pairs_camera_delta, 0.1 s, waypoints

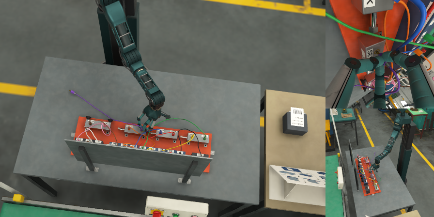R -106 103 1963, -46 76 46, -40 28 -87, 1, tips 0 0 148, 11 7 151, -12 7 151. Base. Camera 1927, 6 -38 -92

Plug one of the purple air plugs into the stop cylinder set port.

position x=+0 y=+1 z=+2 grip=+14 thumb thumb_x=+0 thumb_y=+14 thumb_z=-10 index index_x=-27 index_y=-15 index_z=-20 middle middle_x=+27 middle_y=-15 middle_z=-20 | base forward=+0 left=+0 turn_left=-0.1
